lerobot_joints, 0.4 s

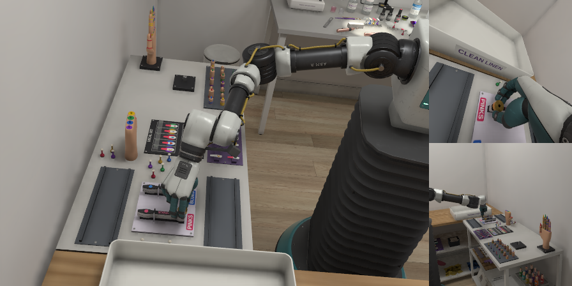R joints -2 75 88 69 -45 9, 456 -605 55, 0 0 -100, 99 -14 0, 20, tips 14 30 125, 24 65 125, 6 65 125, -10 42 56, -22 42 51. Torso joints 264. Base. Camera 1151 -446 854, -77 -11 -63, -23 97 11
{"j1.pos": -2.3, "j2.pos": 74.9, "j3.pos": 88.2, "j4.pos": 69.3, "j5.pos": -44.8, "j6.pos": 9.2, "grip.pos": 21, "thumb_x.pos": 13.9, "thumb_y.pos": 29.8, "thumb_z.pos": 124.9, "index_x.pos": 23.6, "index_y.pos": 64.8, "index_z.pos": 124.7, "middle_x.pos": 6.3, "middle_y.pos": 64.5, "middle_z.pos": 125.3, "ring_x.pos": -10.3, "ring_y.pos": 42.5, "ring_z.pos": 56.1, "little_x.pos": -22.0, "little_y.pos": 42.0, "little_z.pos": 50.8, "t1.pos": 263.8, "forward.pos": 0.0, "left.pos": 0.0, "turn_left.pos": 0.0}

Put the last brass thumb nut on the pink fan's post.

{"j1.pos": 10.6, "j2.pos": 69.8, "j3.pos": 78.1, "j4.pos": 84.6, "j5.pos": -56.8, "j6.pos": -26.2, "grip.pos": 30, "thumb_x.pos": 14.4, "thumb_y.pos": 24.4, "thumb_z.pos": 124.9, "index_x.pos": 23.5, "index_y.pos": 67.7, "index_z.pos": 124.7, "middle_x.pos": 6.4, "middle_y.pos": 69.9, "middle_z.pos": 125.4, "ring_x.pos": -9.3, "ring_y.pos": 41.6, "ring_z.pos": 57.1, "little_x.pos": -21.5, "little_y.pos": 40.9, "little_z.pos": 52.3, "t1.pos": 263.8, "forward.pos": 0.1, "left.pos": 0.1, "turn_left.pos": 0.0}
